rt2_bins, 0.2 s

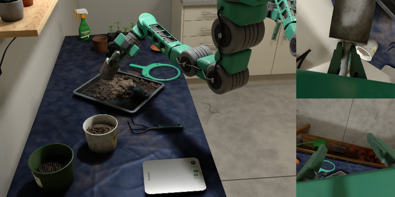R 378 -430 268, 7 7 -99, -100 2 -7, 104. L 571 384 245, 5 78 -63, -73 -40 -55, 17. Base. Camera -627 980 913, 70 -47 -54, -56 -83 -2

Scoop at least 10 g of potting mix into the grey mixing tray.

0 128 128 128 128 128 128 0 98 155 133 96 110 151 255 128 128 128
